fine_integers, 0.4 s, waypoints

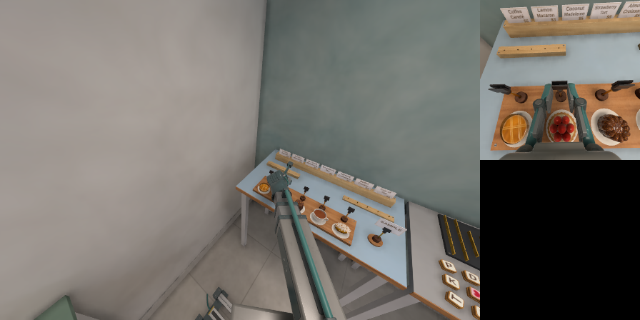R 735 -8 115, 66 -39 -64, -51 -86 0, 25. Base. Camera 40 181 795, 78 10 -62, 13 -99 0
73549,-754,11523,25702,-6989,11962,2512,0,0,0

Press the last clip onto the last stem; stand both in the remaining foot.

73554,-757,10673,25714,-7000,11945,4,-7,-13,-1
